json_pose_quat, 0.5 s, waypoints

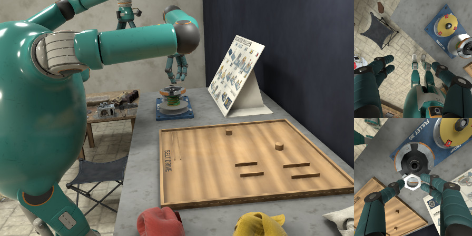R 494 -150 156, -1 0 -100, 97 26 -1, 32, tips 0 -26 145, 12 23 146, -12 23 146. L 484 147 284, -1 1 -100, 0 -100 -1, 79, tips 0 49 146, 12 -48 147, -12 -48 147. Base. Camera -317 -1100 441, 60 72 -34, 75 -66 -7
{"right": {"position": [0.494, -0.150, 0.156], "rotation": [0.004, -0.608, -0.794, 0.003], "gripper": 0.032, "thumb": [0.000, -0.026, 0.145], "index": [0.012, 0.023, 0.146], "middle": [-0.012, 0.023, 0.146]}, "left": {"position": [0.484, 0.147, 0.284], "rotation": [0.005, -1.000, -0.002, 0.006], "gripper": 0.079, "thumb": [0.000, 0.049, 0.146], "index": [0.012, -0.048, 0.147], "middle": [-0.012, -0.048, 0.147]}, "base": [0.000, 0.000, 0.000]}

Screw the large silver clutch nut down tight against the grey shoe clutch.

{"right": {"position": [0.493, -0.121, 0.142], "rotation": [0.006, -0.568, -0.823, 0.002], "gripper": 0.017, "thumb": [0.000, -0.020, 0.143], "index": [0.012, 0.018, 0.145], "middle": [-0.012, 0.019, 0.145]}, "left": {"rotation": [0.004, -1.000, -0.002, 0.006], "gripper": 0.080}}
